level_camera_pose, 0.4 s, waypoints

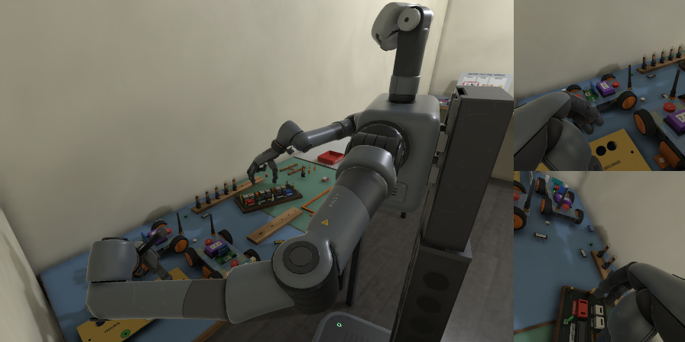R 10 510 1007, 0 100 0, -100 0 2, 67, tips 17 5 123, 27 88 125, 6 89 124, -13 40 67. L -264 511 536, 35 89 31, 67 0 -74, 68, tips 17 -4 124, 27 -89 124, 6 -88 124, -13 -40 66. Base. Camera 632, -1 42 91, 100 4 0
R502628502500600500400500502067t500500500i500500500m500500500r500500500 L434628384535589531567500426068t500500500i500500500m500500500r500500500 B500500500

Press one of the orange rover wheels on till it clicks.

done
